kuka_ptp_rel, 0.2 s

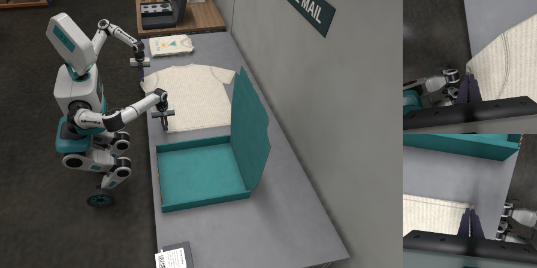R joints -57 138 58 95 -67 80 -44, 486 -241 23, 1 0 -100, -100 2 -1, 4. L joints 132 55 -125 115 115 -84 140, 380 262 25, -8 0 -100, 100 -2 -8, 3. Torso joints 176. Base. Camera 459 -1339 1181, 15 65 -75, 98 -21 1

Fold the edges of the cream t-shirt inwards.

R: PTP_REL {A1 2.25, A2 -2.33, A3 -0.86, A4 5.35, A5 -0.25, A6 -0.39, A7 2.61}
R: GRIP(0.0)
L: PTP_REL {A1 0.97, A2 1.61, A3 0.13, A4 3.12, A5 0.73, A6 -1.50, A7 1.80}
L: GRIP(0.0)
